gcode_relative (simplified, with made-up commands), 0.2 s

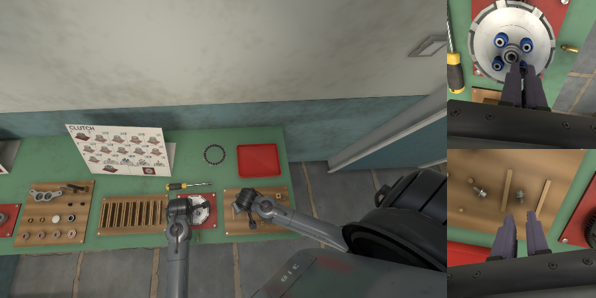R 218 -159 860, 0 0 -100, 20 98 0, 18. L 340 40 875, -2 -1 -100, -82 58 1, 9. Base. Head -39 69. Camera 202 -36 1802, 28 -23 -93, -64 -77 0

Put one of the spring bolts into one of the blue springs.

T2 G91 G1 X-1.2 Y-0.7 Z0.3 A0.0 B0.0 C0.0 S0.5
